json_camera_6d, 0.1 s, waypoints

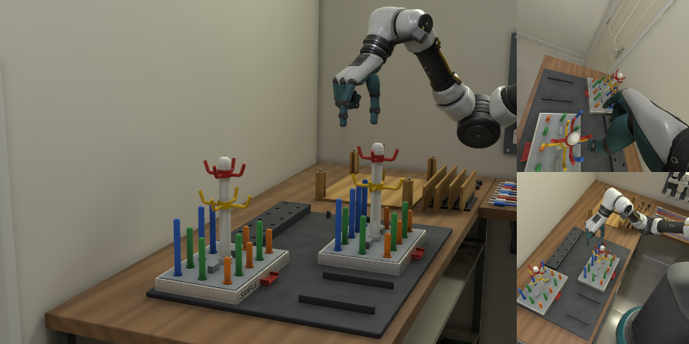R 208 -110 1577, 1 99 14, -80 10 -59, 48, tips 15 4 125, 15 90 126, 6 43 74, -10 41 66, -21 39 60. Base. Camera 541, 0 -98 -22
{"arm": {"position": [0.208, -0.110, 1.577], "rotation": [0.601, 0.105, -0.792, -0.799, 0.097, -0.593], "gripper": 0.048, "thumb": [0.015, 0.004, 0.125], "index": [0.015, 0.090, 0.126], "middle": [0.006, 0.043, 0.074], "ring": [-0.010, 0.041, 0.066], "little": [-0.021, 0.039, 0.060]}, "base": [0.000, 0.000, 0.000]}

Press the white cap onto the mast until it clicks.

{"arm": {"position": [0.158, -0.138, 1.612], "rotation": [0.588, 0.107, -0.802, -0.809, 0.088, -0.581], "gripper": 0.052, "thumb": [0.016, 0.002, 0.125], "index": [0.015, 0.092, 0.126], "middle": [0.006, 0.043, 0.074], "ring": [-0.010, 0.040, 0.065], "little": [-0.021, 0.039, 0.059]}, "base": [0.001, 0.000, 0.000]}
